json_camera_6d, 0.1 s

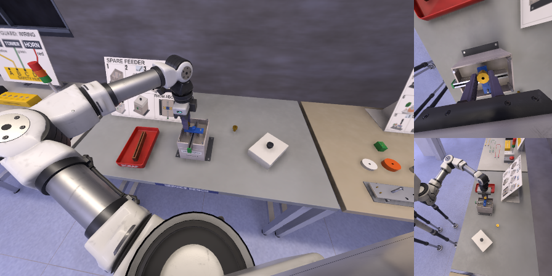R -82 -59 624, 0 65 76, 15 -75 64, 25. Base. Camera 583, 0 -66 -75
{"arm": {"position": [-0.082, -0.059, 0.624], "rotation": [-0.988, -0.115, 0.104, 0.155, -0.752, 0.640], "gripper": 0.025}, "base": [0.000, 0.000, 0.000]}

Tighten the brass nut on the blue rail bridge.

{"arm": {"position": [-0.082, -0.058, 0.624], "rotation": [-0.794, -0.461, 0.395, 0.607, -0.604, 0.516], "gripper": 0.016}, "base": [0.000, 0.000, 0.000]}
